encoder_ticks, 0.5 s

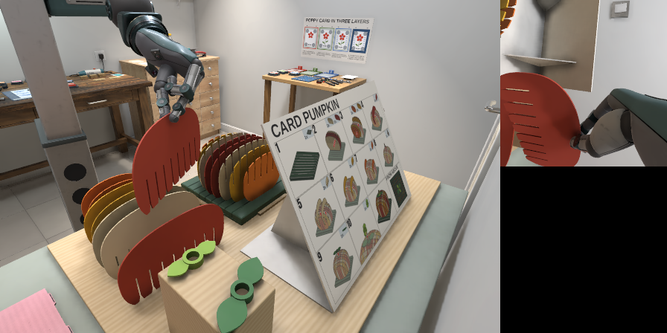R joints 92 61 93 -37 -57, 13 -698 1118, -53 -54 -65, 64 -76 12, 0, tips 16 40 125, 17 53 126, 7 44 66. Torso joints 941. Base. Camera -141 -1086 1246, 54 69 -47, 79 -61 1
3097,2745,3101,1628,1402,0,16,40,125,17,53,126,7,44,66,941,0,0,2048

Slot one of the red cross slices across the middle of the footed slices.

3097,2746,3100,1629,1402,0,17,47,123,18,46,125,7,44,66,941,-161,-18,2196
